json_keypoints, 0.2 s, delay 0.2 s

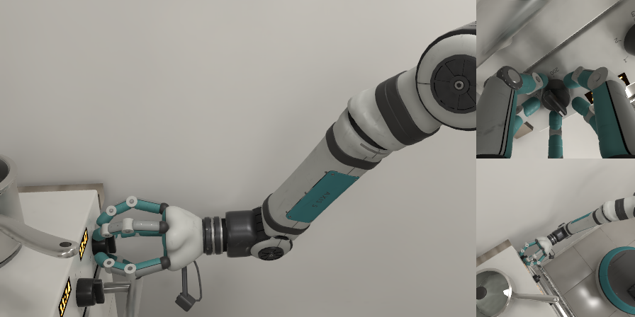R 501 686 858, -1 100 0, 0 0 100, 44, tips 0 -29 147, 28 -9 146, 18 24 146, -18 24 146, -28 -9 146. Camera -190 532 1314, 90 -7 -42, -8 -100 -1
{"arm": {"points": [502.7, 566.4, 858.7, 501.1, 686.3, 826.3, 501.0, 686.5, 890.1], "thumb": [0.0, -29.3, 146.8], "index": [28.1, -9.0, 146.3], "middle": [17.9, 24.4, 146.4], "ring": [-17.9, 24.3, 146.4], "little": [-28.0, -9.0, 146.2]}}

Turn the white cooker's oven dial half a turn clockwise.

{"arm": {"points": [502.6, 567.1, 857.6, 501.0, 687.1, 833.2, 501.0, 687.0, 882.6], "thumb": [0.0, -25.5, 147.0], "index": [30.1, -10.0, 146.3], "middle": [13.9, 19.4, 146.3], "ring": [-10.8, 15.1, 146.2], "little": [-30.2, -10.2, 147.1]}}
